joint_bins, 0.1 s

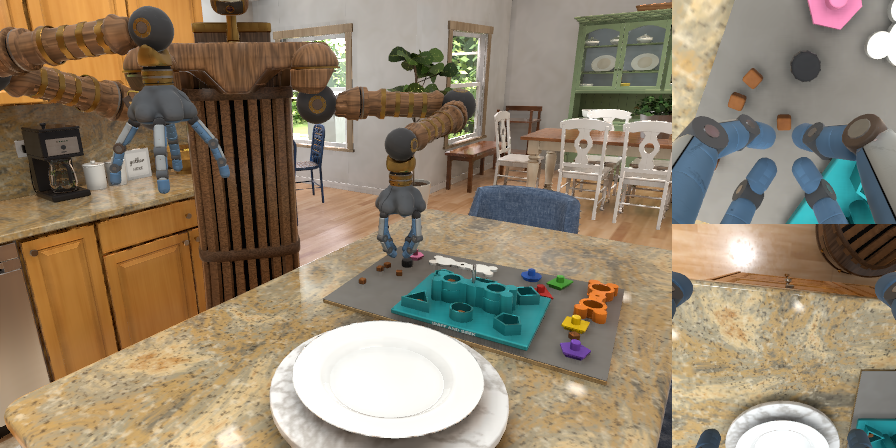R joints 47 104 -75 117 109 -96 -17, 570 -146 352, 0 0 -100, 0 100 0, 195, tips 0 -110 179, 109 0 179, 0 109 179, -109 0 179. L joints 84 89 -102 133 80 -82 -13, 469 398 88, 0 0 -100, -44 90 0, 28, tips 0 24 178, 24 0 178, 0 -24 178, -24 1 179. Torso joints 401. Base. Camera 1590 7 543, -93 18 -31, 20 98 -3

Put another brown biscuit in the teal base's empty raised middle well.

128 128 128 128 128 128 128 255 128 128 128 128 128 128 128 128 128 128 128 128 128 126 126 127 125 129 129 36 128 128 128 128 128 128 128 128 128 128 128 128 128 128 128 128
